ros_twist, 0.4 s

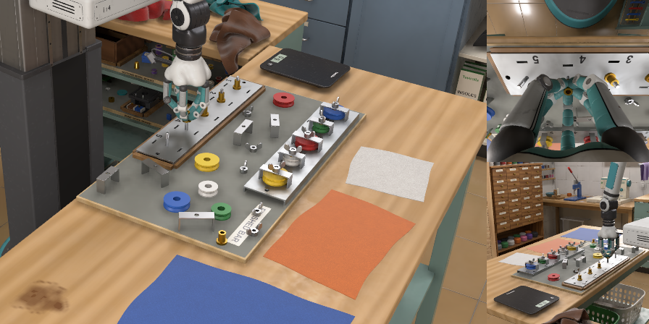R 410 -45 72, 0 0 -100, 72 69 0, 10, tips 0 -12 146, 12 -4 145, 8 11 145, -7 10 145, -11 -4 145. Camera 1429 -1388 997, -45 72 -53, 82 57 7

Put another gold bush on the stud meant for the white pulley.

twist: {linear: {x: 0.000, y: 0.000, z: -0.025}, angular: {x: 0.00, y: 0.00, z: 0.00}}
gripper: {position: 0.000}
thumb: {thumb_x: 0.000, thumb_y: 0.000, thumb_z: 0.000}
index: {index_x: 0.000, index_y: 0.000, index_z: 0.000}
middle: {middle_x: 0.000, middle_y: 0.000, middle_z: 0.000}
ring: {ring_x: 0.000, ring_y: 0.000, ring_z: 0.000}
little: {little_x: 0.000, little_y: 0.000, little_z: 0.000}
